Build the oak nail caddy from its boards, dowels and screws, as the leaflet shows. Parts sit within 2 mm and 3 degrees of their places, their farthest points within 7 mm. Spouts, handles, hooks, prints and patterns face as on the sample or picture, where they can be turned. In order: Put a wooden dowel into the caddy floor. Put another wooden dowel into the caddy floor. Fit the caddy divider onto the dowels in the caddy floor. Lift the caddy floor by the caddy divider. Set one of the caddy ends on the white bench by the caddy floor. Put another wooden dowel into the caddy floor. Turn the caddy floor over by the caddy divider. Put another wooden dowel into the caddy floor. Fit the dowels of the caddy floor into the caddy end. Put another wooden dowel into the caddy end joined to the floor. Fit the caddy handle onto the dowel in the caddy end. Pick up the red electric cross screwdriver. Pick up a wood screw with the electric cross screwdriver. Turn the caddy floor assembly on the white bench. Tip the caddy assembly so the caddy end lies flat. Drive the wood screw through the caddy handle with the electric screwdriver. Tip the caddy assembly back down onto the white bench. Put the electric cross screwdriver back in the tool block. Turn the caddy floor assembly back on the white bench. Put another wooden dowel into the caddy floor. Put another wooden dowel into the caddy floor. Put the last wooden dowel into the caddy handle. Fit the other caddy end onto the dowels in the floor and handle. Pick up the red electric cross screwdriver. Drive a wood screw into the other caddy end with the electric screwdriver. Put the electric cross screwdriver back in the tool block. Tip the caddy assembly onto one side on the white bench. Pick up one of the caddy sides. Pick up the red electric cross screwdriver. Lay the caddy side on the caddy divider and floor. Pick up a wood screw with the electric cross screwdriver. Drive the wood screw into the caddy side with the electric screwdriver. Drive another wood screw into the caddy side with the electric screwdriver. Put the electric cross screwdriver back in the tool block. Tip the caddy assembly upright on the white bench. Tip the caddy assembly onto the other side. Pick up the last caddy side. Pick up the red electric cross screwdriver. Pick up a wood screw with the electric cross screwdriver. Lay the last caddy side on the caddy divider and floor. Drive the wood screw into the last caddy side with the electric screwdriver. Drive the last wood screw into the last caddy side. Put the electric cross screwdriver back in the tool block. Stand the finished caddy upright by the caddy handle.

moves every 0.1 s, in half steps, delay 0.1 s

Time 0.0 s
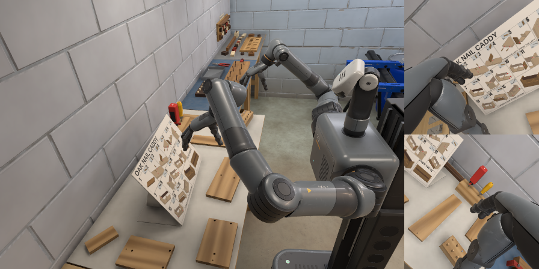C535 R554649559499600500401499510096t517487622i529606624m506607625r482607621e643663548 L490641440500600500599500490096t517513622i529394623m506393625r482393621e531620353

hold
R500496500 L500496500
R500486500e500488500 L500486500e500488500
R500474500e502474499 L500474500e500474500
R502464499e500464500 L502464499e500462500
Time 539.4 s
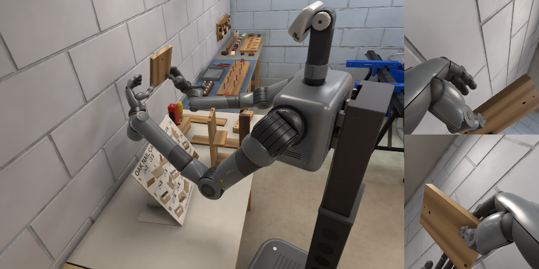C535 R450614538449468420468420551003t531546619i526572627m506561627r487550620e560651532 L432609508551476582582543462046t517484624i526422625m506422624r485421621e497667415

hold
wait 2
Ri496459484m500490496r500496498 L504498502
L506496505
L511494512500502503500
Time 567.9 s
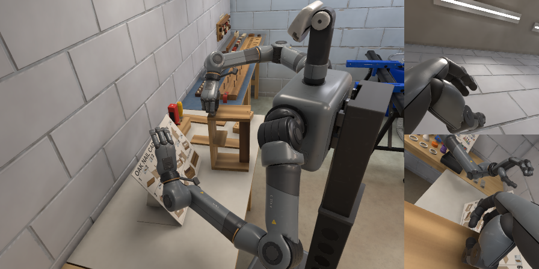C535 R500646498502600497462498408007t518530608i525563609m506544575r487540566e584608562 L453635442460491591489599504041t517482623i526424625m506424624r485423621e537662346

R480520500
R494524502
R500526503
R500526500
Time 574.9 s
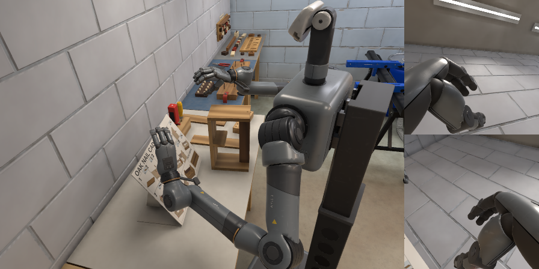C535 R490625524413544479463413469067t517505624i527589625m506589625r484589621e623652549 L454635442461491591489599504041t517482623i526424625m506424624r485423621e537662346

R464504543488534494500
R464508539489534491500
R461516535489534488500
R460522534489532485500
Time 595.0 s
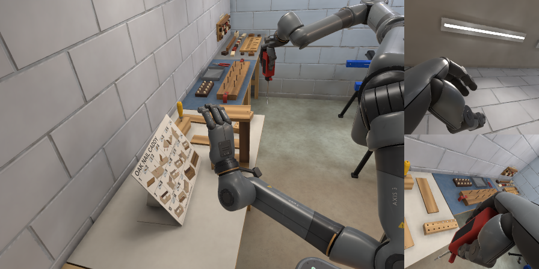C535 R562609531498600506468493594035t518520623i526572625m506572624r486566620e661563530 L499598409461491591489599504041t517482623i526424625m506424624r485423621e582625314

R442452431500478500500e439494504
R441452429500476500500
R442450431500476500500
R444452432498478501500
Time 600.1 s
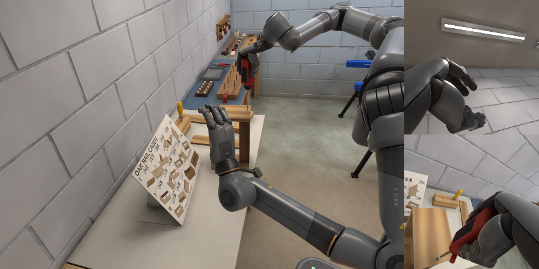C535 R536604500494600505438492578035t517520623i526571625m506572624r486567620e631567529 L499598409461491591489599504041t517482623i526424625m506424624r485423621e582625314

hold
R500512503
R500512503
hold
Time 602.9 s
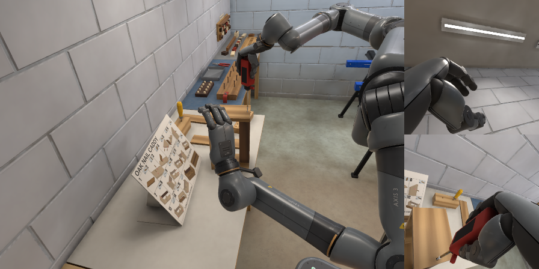C535 R536604500494600505437493578035t516520623i526571625m506572624r486567621e631567529 L499598409461491591489599504041t517482623i526424625m506424624r485423621e582626314

Rm500481493r499493498
hold
hold
hold
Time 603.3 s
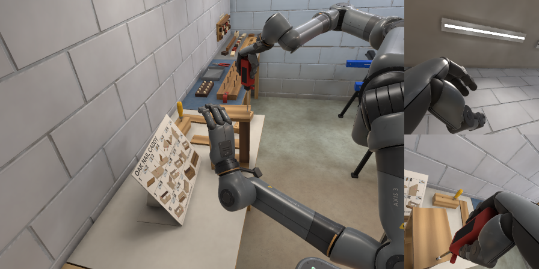C535 R536604500494600505437493578035t516520623i526571625m506572624r486567621e631567529 L499598409461491591489599504041t517482623i526424625m506424624r485423621e582626314

hold
hold
hold
hold
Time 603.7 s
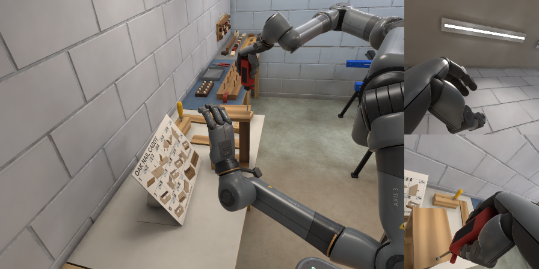C535 R536604500494600505437493578035t516520623i526571625m506572624r486567621e631567529 L499598409461491591489599504041t517482623i526424625m506424624r485423621e582626314

hold
hold
Rt509551475r499494498
Rr499494498
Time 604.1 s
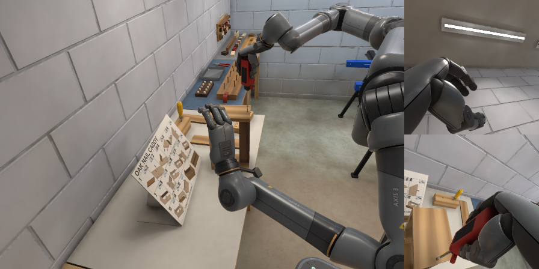C535 R536604500494600505437493578035t516520623i526571625m506572624r486567621e631567529 L499598409461491591489599504041t517482623i526424625m506424624r485423621e582626314

hold
hold
hold
R501510502t509551475r499494499
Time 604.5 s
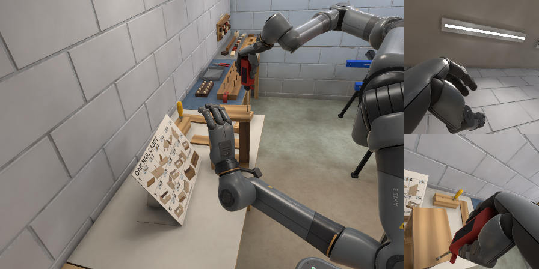C535 R536604500494600505437493578035t516520623i526571625m506572624r486567620e631567529 L499598409461491591489599504041t517482623i526424625m506424624r485423621e582626314

Rr499494499
R504512502r499494499
R504514502r499494498
Rr499494498
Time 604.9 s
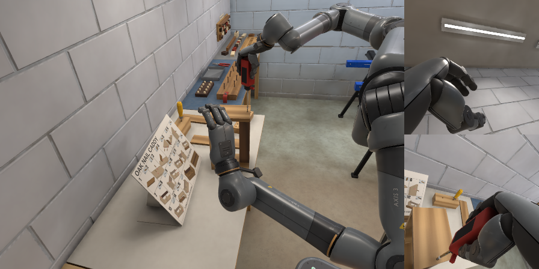C535 R536604500494600505437492578035t517520623i526571625m506572624r486567621e631567529 L499598409461491591489599505041t517482623i526424625m506424624r485423621e582625314

R501516502
Rr499495499
R500518503499500498500r499495499
Rr499495499
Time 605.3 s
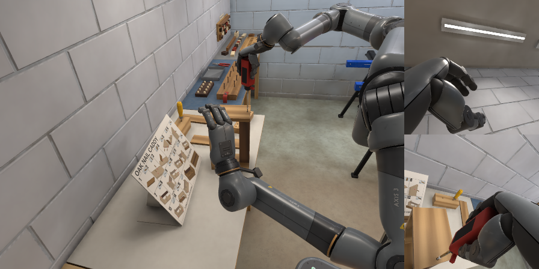C535 R536604500494600505437492578035t517520623i526571625m506572624r486567620e631567529 L499598409461491591489599505041t517482623i526424625m506424624r485423621e582625314

R502518503r499494499
R502520503r499494499
Rt509551475r499494498
Rr499494498
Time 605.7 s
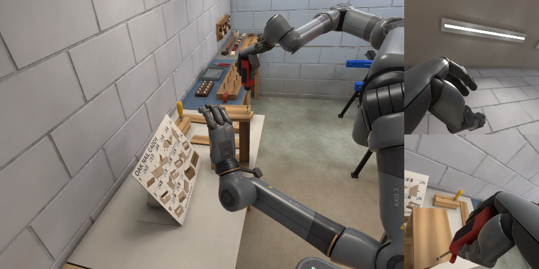C535 R537605500493600505437492577035t517520623i526571625m506572624r486567621e632567529 L499598409461491591489599505041t517482623i526424625m506424624r485423621e582625314

R501520504r499494498
R501522504r499495499
Rr499495499
Rr499495499
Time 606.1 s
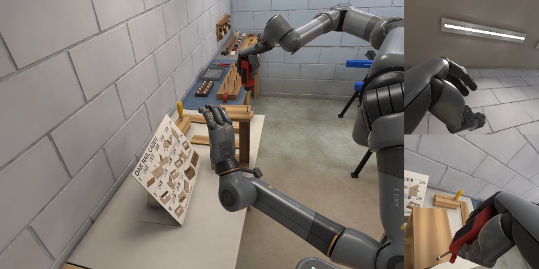C535 R537605500493600505437492577035t517520623i526571625m506572624r486567620e632568530 L499598409461491591489599505041t517482623i526424625m506424624r485423621e582625314

R500522503r499495499
R500524503r499495499
Rr499495499
R501524504r499495499
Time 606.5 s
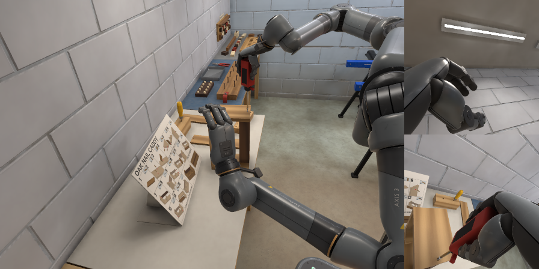C535 R536605500493600505437492577035t517520623i526571625m506572624r486567620e631568529 L499598409461491591489599505041t517482623i526424625m506424624r485423621e582625314

R501524504r499494499
R501524504r499494499
R501526504r499494499
Rr499494498
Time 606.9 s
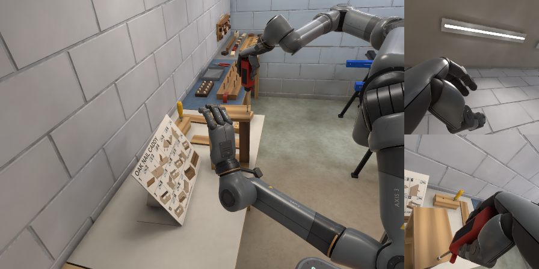C535 R536605500493600505437492577035t517520623i526571625m506572624r486566621e632568530 L499598409461491591489599505041t517482623i526424625m506424624r485423621e582625314

R501526504t506551475i497470488m500483494r501493498
hold
R501526504
hold
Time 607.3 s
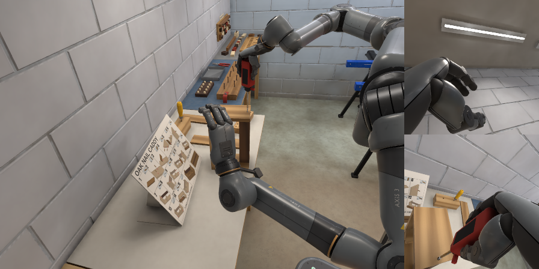C535 R536606500493600505437492577035t512520623i526570624m506573624r486567621e632568530 L499598409461491591488599505041t517482623i526424625m506424624r485423621e582625314

R501526504
hold
hold
hold
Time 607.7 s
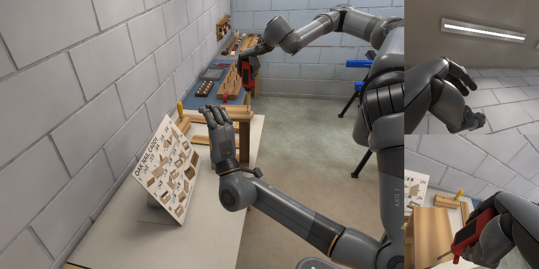C535 R536606500493600505437492577035t510520623i526570624m506574624r486568621e632568530 L499598409461491591488599505041t517482623i526424625m506424624r485423621e582625314

hold
hold
hold
R501522504
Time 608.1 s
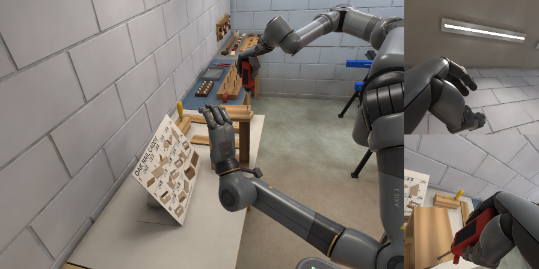C535 R536606500493600505437492577035t510520623i526570624m506574624r486568621e632568530 L499598409461491591489599505041t517482623i526424625m506424624r485423621e582626314

hold
hold
hold
hold
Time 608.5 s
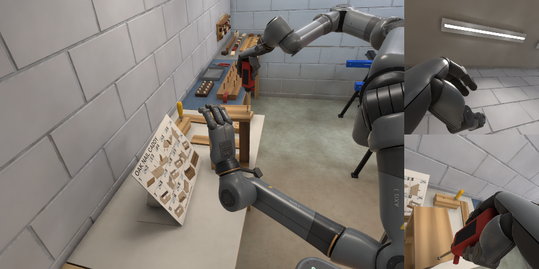C535 R536606500493600505437492577034t510520622i526570624m506574624r486568621e632568530 L499598409461491591489599505041t517482623i526424625m506424624r485423621e582626314

hold
hold
hold
hold
